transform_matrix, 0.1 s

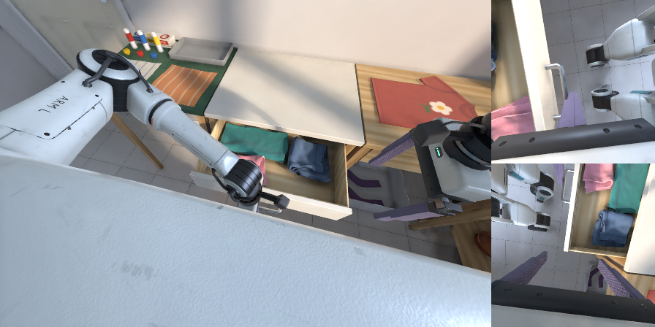R 352 -254 912, 5 5 -100, 100 0 5, 128. L 270 18 717, 1 -15 -99, -100 0 -1, 0. Base. Head 14 60. Camera 134 17 1275, 48 12 -87, 25 -97 0
right matrix: -0.003 0.999 0.047 0.352 0.999 0.000 0.049 -0.254 0.049 0.047 -0.998 0.912; gripper: 0.128
left matrix: -0.005 -1.000 0.006 0.270 -0.989 0.004 -0.147 0.018 0.147 -0.007 -0.989 0.717; gripper: 0.000
base: 0.000 0.000 0.000
head: 0.251 1.051

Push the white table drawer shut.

left matrix: -0.008 -1.000 0.025 0.293 -0.989 0.004 -0.150 0.018 0.150 -0.026 -0.988 0.717
head: 0.249 1.049
